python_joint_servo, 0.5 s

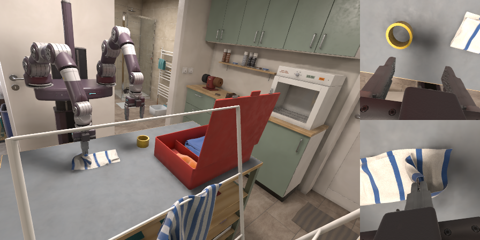R joints -16 56 16 76 -1 32 19, 511 -64 911, 0 -1 -100, -3 -100 1, 2. L joints 4 30 17 96 0 37 -4, 468 214 1040, -1 -1 -100, 1 -100 1, 80. Torso joints 819. Base. Camera 1373 -227 1462, -70 61 -38, 61 78 13
right.servo_j([-0.276, 0.974, 0.286, 1.322, -0.022, 0.559, 0.325])
right.gripper.move(0.002)
left.servo_j([0.062, 0.525, 0.299, 1.683, 0.007, 0.642, -0.063])
left.gripper.move(0.080)
torso.move(0.819)
base.move(0.000, 0.000, 0.000)

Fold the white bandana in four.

right.servo_j([-0.192, 1.009, 0.321, 1.325, 0.035, 0.478, 0.175])
right.gripper.move(0.000)
